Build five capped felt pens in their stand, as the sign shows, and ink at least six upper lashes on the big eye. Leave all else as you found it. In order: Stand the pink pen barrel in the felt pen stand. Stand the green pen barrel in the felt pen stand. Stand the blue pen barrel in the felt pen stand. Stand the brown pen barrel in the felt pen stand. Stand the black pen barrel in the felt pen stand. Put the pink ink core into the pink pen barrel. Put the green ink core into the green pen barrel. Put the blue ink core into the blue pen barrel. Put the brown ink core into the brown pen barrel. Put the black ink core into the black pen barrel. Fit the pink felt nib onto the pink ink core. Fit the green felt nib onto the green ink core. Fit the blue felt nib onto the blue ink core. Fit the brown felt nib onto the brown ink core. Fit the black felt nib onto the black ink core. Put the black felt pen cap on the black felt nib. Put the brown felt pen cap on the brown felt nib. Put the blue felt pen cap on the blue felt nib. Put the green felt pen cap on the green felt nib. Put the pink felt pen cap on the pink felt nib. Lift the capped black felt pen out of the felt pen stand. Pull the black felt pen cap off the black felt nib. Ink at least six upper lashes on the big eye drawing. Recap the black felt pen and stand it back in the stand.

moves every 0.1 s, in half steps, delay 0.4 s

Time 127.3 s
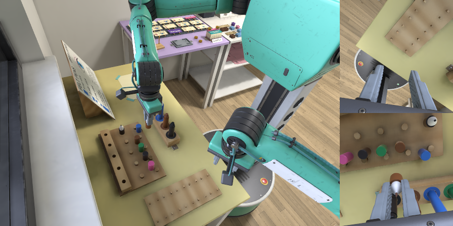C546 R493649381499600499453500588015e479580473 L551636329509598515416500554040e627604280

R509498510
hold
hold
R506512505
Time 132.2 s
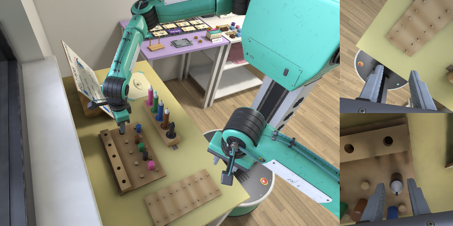C546 R462674389500600500453500588033e481590476 L551636328510598515416500554040e627604280

hold
R501494502
R501472502
R502446501
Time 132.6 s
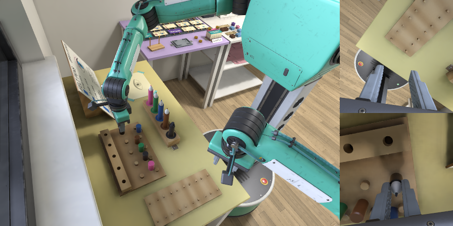C546 R462675389500600500453500588016e482590476 L551636328509598515416500554040e627604280

R510422499
R523410499e491456511
R555424496
R584448494
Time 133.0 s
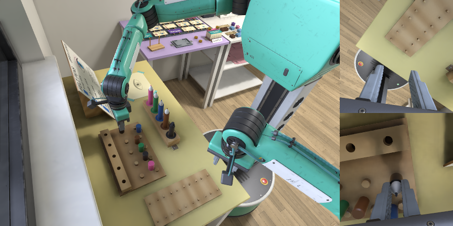C546 R462671389500600500453500588015e481589476 L551636328510598515416500554040e627604280

R600464491
R603470490
R605474490
R603476490e499496475
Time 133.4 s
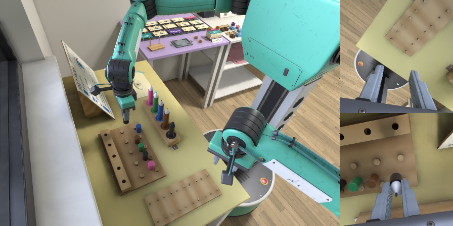C546 R471655388499600500453500588015e480581479 L551636329510598515416500554040e627604280

R603476490e499496469
R598476492e500496465
R579480493
R559484495
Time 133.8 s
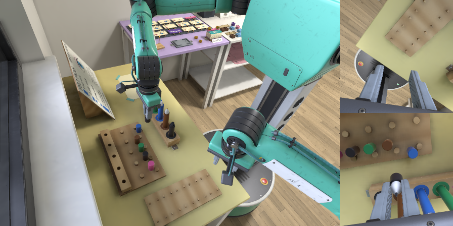C546 R493648386499600500453500588015e479580478 L551636328510598515416500554040e627604280

R529492500
hold
hold
R501498502
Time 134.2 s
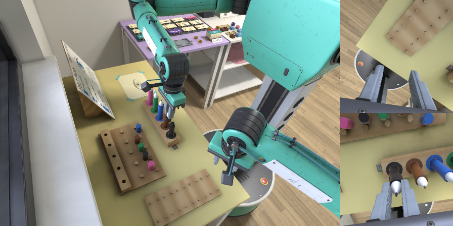C546 R512644384499600500453500588015e479579471 L551636328509598515416500554040e627604280

R502500501
R505512503
R508526506499500502500
R506530505
R503526503
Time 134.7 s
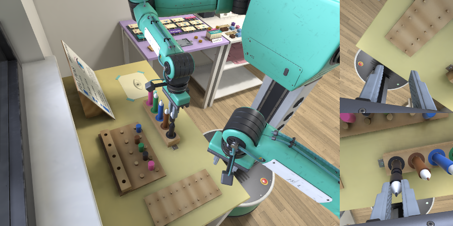C546 R514643384500600500453500588015e479579470 L551636328510598515416500554040e627604280

R501526502
R501528502
R502528501
R502526501
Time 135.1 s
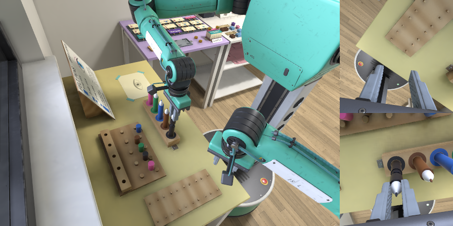C546 R515648384499600500453500588015e480582470 L551636328509598515416500554040e627604280

R501528504
R501526504
hold
hold
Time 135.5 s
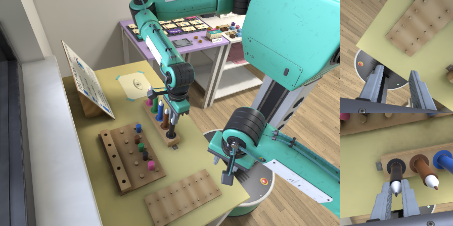C546 R515653384498600499453500588015e480585469 L551636329509598515416500554040e627604280

hold
hold
R503510503
R503496503499500498518
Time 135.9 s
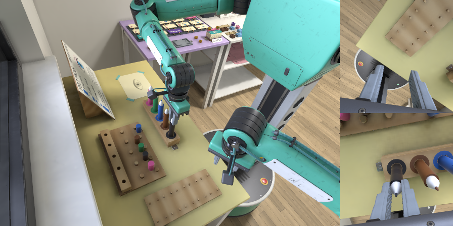C546 R515653384498600499453500588015e480585469 L551636329509598515416500554040e627604280

R501494504
hold
hold
R502492501
R502472501e496478495
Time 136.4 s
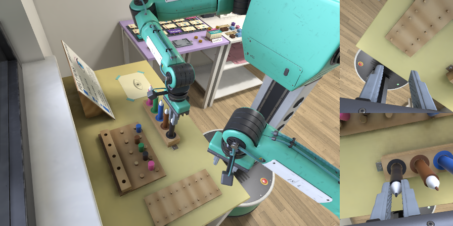C546 R515653384498600499453500588021e480585470 L551636328510598515416500554040e627604280

R500450500500502500500e494470495
R491446492500512500500e497476490
R482458482500522500500e498486488
R472492471500530500500e502500479
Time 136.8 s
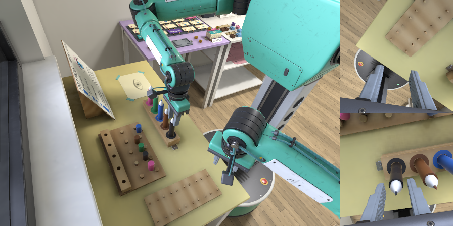C546 R515652384499600499453500588033e480585470 L551636328509598515416500554040e627604280

R467528466502534499500e505516474
R464544465500536500500
R464544465498538501500
R466544462498538501500
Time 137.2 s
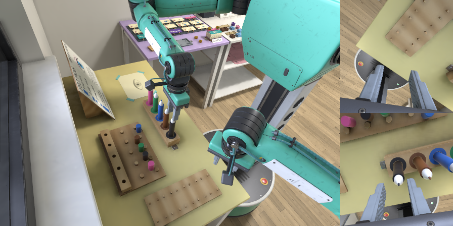C546 R513642382499600499461500592033e479579469 L551636328509598515416500554040e627604280

R466544464500538500500
R466544464500538500500
R464544465498538501500
R464542465498536501500
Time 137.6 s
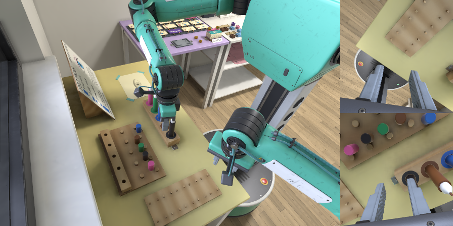C546 R505650374499600500487500599033e481584463 L551636328510598515416500554040e627604280

R467542466498534501500e514520464
R473534473498528501500
R482524482500520500500
R491510492500512500500
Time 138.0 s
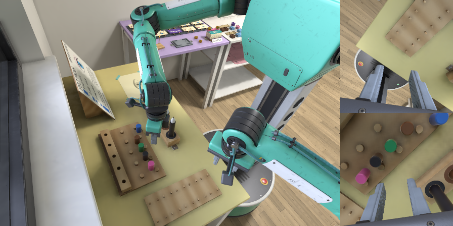C546 R497660366500600500516500599033e483590457 L551636328509598515416500554040e627604280

hold
hold
R501498502
R501502502
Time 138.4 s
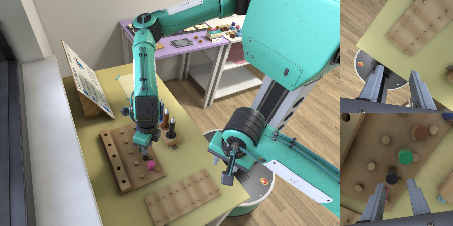C546 R491668360500600500536500593033e486594451 L551636328509598515416500554040e627604280

R498518501
R496536499
R496542501
R499538502
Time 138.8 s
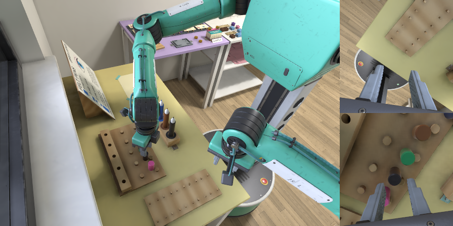C546 R491668359500600500538500592033e486594451 L551636328509598515416500554040e627604280

R501522502
R502508501
hold
hold
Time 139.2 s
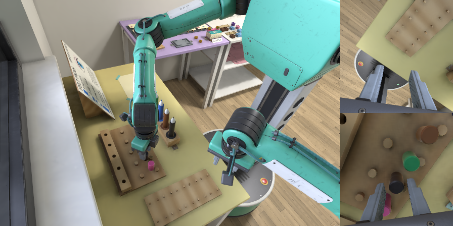C546 R490675359500600500538500592033e488598450 L551636328509598515416500554040e627604280

R501498502498500501466
hold
R501498502500500500500
hold
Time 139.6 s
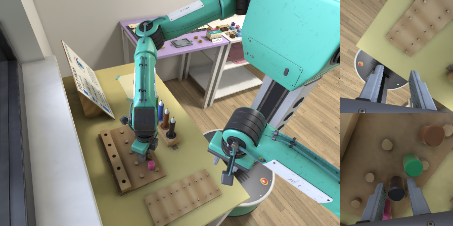C546 R490678359500600500538500592033e488599449 L551636328509598515416500554040e627604280

R501494502
R501474502
R502450501e490474501
R504426505500496500500e483460507
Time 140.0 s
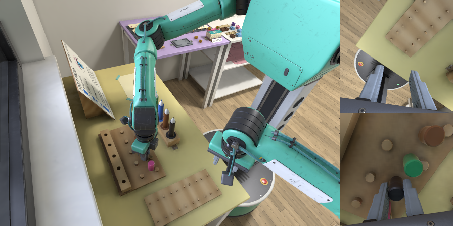C546 R490678359500600500538500592022e488599449 L551636328509598515416500554040e627604280

R507410510500492500500e482456510
R519412522500482500500e482458518
R530426531502472499500
R534440536500466500500
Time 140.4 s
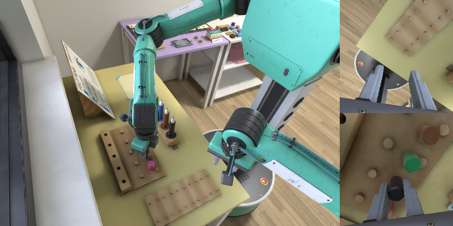C546 R490673358500600500538500592021e487597450 L551636328509598515416500554040e627604280

R534452536500464500500
R534462538502464499500
R534468538502466499500
R534472536499466498500
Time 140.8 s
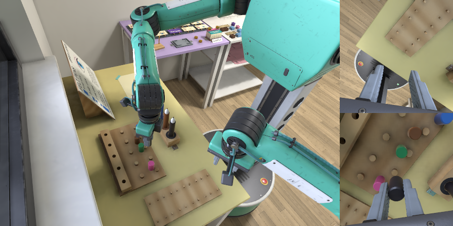C546 R494655362499600500526500597021e483587455 L551636328509598515416500554040e627604280

R534474536499466498500
R536476535502466499500
R534478536502466499500e496482514
R534480536500466500500
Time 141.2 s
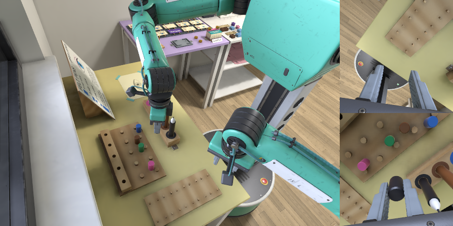C546 R501646370499600500499500600021e481583461 L551636328509598515416500554040e627604280

R533482534500468500500
R527488527500474500500
R518490520500480500500
R509494510
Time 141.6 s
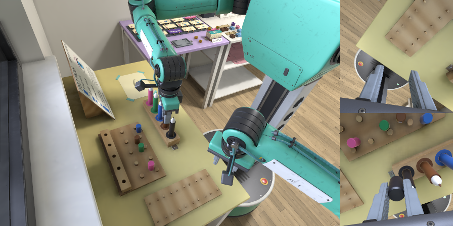C546 R508641377500600500473500596021e480580466 L551636328509598515416500554040e627604280

hold
hold
R501498502500500500500
R503500503
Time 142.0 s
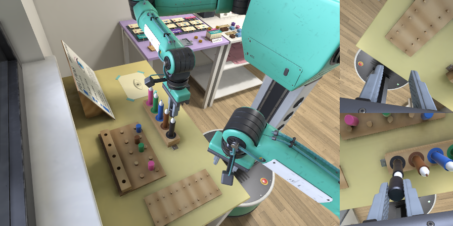C546 R514639383500600500454500589021e479578470 L551636328509598515416500554040e627604280

R504512505
R504526507
R504534505
R503534503
R502532501
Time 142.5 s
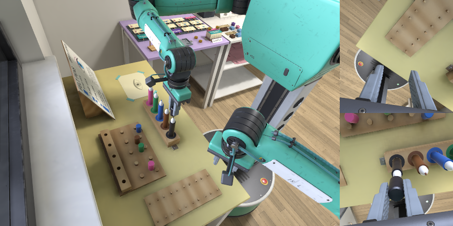C546 R514639383500600500454500589021e479578470 L551636328509598515416500554040e627604280

R501532502
R502530501
R502524501e501508498
R501522504
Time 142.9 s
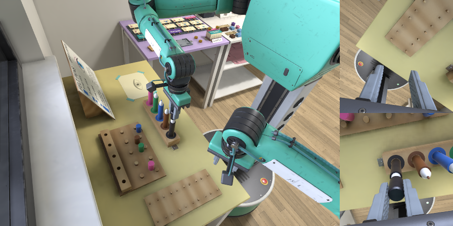C546 R515645384500600500454500589021e480582470 L551636328509598515416500554040e627604280

hold
hold
hold
hold
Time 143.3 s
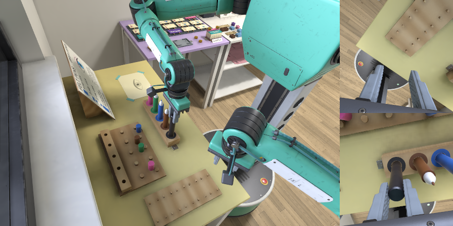C546 R515649384499600500454500589021e480584470 L551636329509598515416500554040e627604280

hold
hold
R501508504
R501496504500500500512
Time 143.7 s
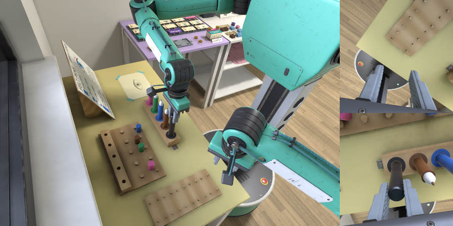C546 R515649384499600500454500589021e480584470 L551636329509598515416500554040e627604280

R501494504
R501494504500500500500
hold
R502492501
R502472499
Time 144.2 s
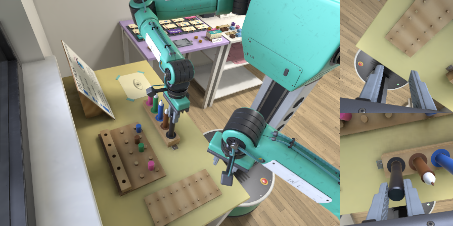C546 R514649384500600500453500589033e480584470 L551636328510598515416500554040e627604280

R498452501500502500500
R485450500500512500500
R472460496500522500500
R460490493500530500500
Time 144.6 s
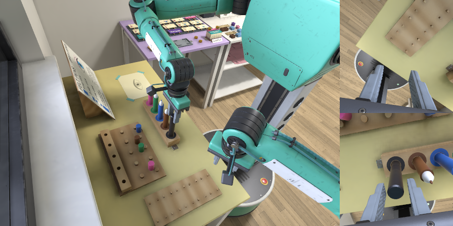C546 R515648384500600500453500589033e480583470 L551636328509598515416500554040e627604280

R454518493500536500500e501506504
R452536493500538500500e502512501
R452542491500536500500
R452546491500536500500
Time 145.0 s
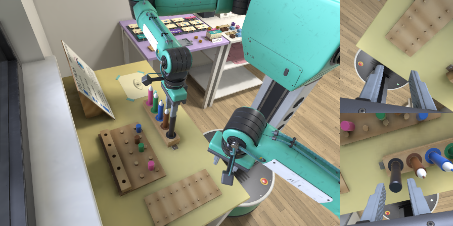C546 R510639383500600500464500593033e479579471 L551636328509598515416500554040e627604280

R452548491498536501500
R452552493499538502500
R452554493499538502500
R454556493500536500500
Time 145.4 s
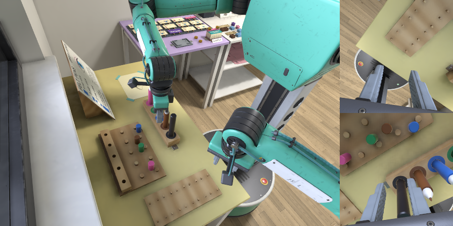C546 R499647381500600500491500600033e480581472 L551636328509598515416500554040e627604280

R454556493500534500500
R463546494498528501500e507522488
R474532497498520501500e503510491
R487514498499512502500e502504491
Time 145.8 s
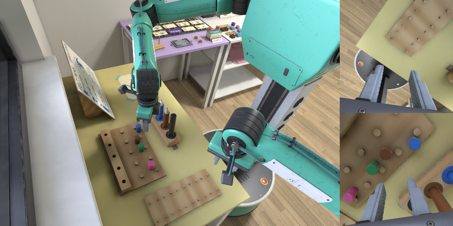C546 R489659379500600500519500598033e481587472 L551636328509598515416500554040e627604280

Re502506493
R502498501500500500500
hold
R501502502
